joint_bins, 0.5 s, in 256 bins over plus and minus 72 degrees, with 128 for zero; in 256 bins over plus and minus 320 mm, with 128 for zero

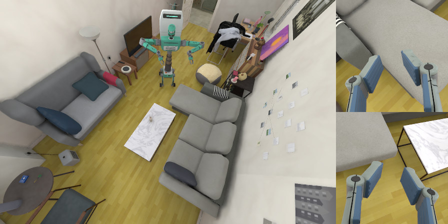R joints 126 50 51 129 45 39 78, 534 -189 1020, 70 39 -59, 48 -88 -1, 28. L joints 118 70 62 135 41 81 93, 507 400 1023, 75 31 -59, 38 -93 0, 28. Torso joints 282. Base. Camera 2340 -354 2538, -45 11 -89, 8 99 8

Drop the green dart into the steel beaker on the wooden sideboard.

128 127 128 128 128 128 128 61 128 128 128 128 128 127 128 62 128 126 117 125
